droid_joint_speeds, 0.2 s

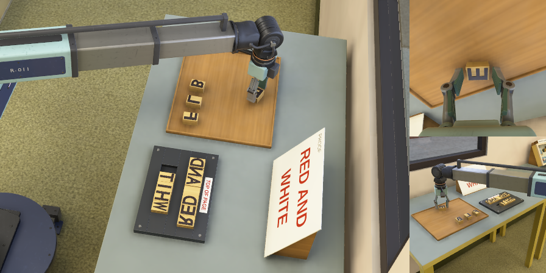R joints -23 87 184 182 0 -87 -133, 807 325 34, -1 0 -100, 40 92 0, 54. Torso joints 640. Camera 770 -988 1439, -5 62 -78, 99 15 6

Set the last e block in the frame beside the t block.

[0.00, 0.00, -0.001, -0.001, 0.00, 0.00, 0.00, 0.44, 0.000]
